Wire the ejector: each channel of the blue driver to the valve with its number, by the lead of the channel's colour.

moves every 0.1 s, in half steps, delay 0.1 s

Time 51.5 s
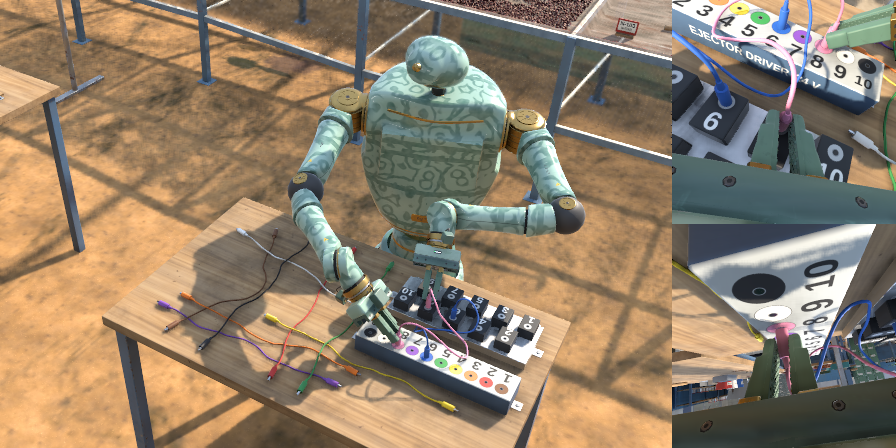C538 R542823558564566461551502586012e486785648 L562822590480562424403500526011e645779622

R498530501 L498526501
R498534501 L498530501
R498532501
R498520501 L500516500
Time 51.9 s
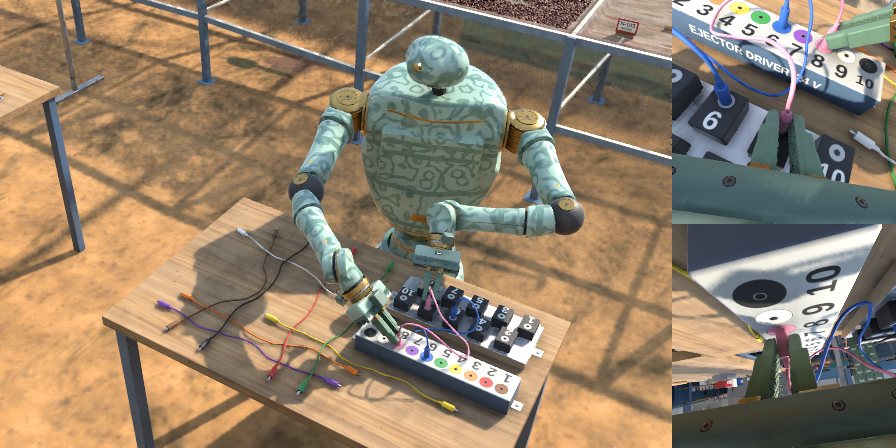C538 R542823558565565460551502586012e486786648 L563822590480561423403501526012e645780622

R498510501 L500504500
R498508501 L498502501
hold
R500506503
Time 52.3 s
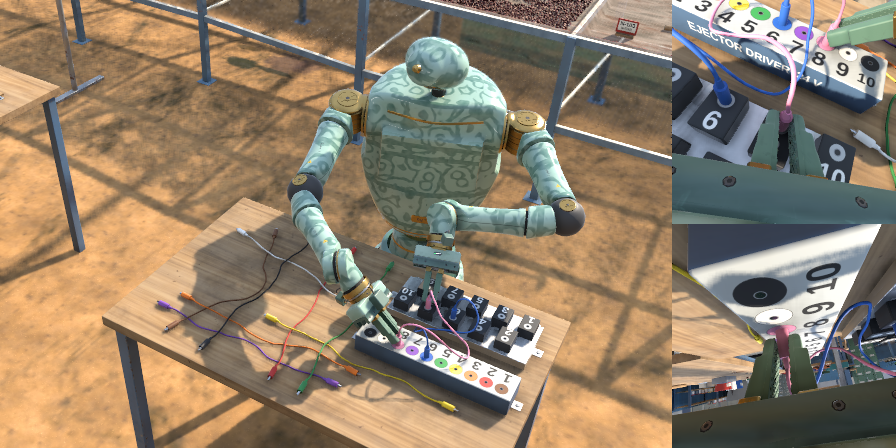C538 R542823558565566462550501586012e486785648 L563822590480563425403500526011e645779621

hold
hold
R500500500500500500500 L500500500500500500500
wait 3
R500500500500500500532 L500500500500500500532
